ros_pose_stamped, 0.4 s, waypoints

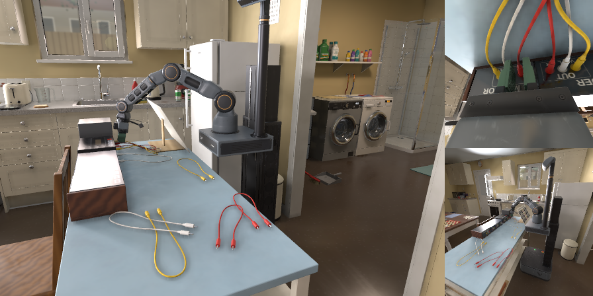R 593 -258 66, 18 -1 -98, -2 100 -1, 17. Base. Camera 658 1391 472, -37 -89 -28, -92 38 1
pose: {position: {x: 0.5933, y: -0.2584, z: 0.0662}, orientation: {x: -0.010, y: 0.996, z: -0.004, w: 0.092}}
gripper: {position: 0.0173}
base: {forward: 0.0000, left: 0.0000, turn_left: 0.000}

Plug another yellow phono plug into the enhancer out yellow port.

pose: {position: {x: 0.5372, y: -0.1264, z: 0.0769}, orientation: {x: -0.193, y: 0.978, z: 0.011, w: 0.071}}
gripper: {position: 0.0235}
